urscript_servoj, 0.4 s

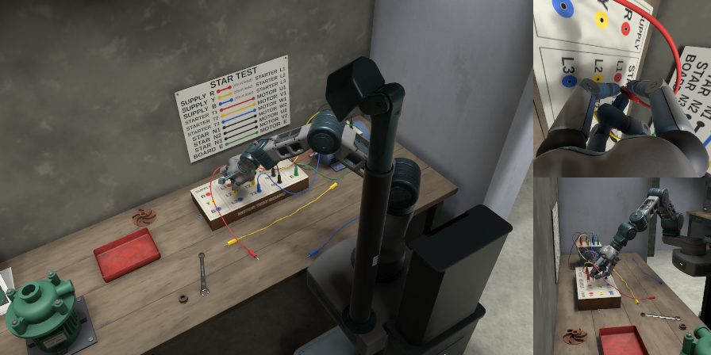R joints 55 -99 48 82 23 17 64, 665 174 873, 61 6 -79, 67 -57 48, 0, tips 0 -18 158, 24 0 160, 0 -24 98, 2 0 146. Torso joints 571. Base. Camera -532 624 2006, 67 -32 -67, -49 -87 -7
servoj([0.9675, -1.7305, 0.8395, 1.4244, 0.4067, 0.3025, 1.1101])
rq_move(255)
set_thumb([0.000, -0.018, 0.158])
set_index([0.024, 0.000, 0.160])
set_middle([0.000, -0.024, 0.098])
set_ring([0.002, 0.000, 0.146])
set_torso([0.571])
set_base([0.000, 0.000, 0.0000])

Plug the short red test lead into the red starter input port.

servoj([0.9042, -1.6593, 0.9054, 1.3601, 0.4028, 0.3125, 1.1002])
set_index([0.006, 0.002, 0.152])
set_ring([0.011, 0.000, 0.140])
set_base([0.000, 0.000, -0.0001])
